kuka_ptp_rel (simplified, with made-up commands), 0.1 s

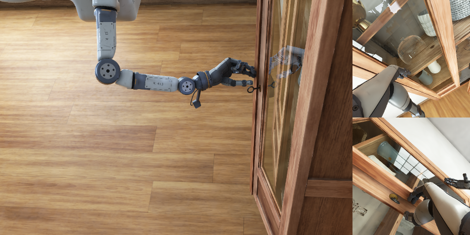R joints -6 48 -15 90 9 21 -54, 520 -301 926, 97 -24 0, 24 97 0, 26, tips 15 26 125, 23 67 125, 6 67 125, -10 40 66, -22 39 60. L joints 88 10 -60 82 48 -102 57, 531 -6 1142, 0 0 -100, -100 0 0, 96, tips 15 12 123, 21 -106 124, 4 -106 125, -13 -107 122, -28 -104 102. Torso joints 613. Camera 494 -1437 1999, -14 66 -74, 99 11 -10

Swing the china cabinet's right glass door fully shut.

R: PTP_REL {A1 3.66, A2 -1.09, A3 -2.27, A4 -2.08, A5 -0.69, A6 -1.04, A7 0.68}
R: GRIP(26.5)
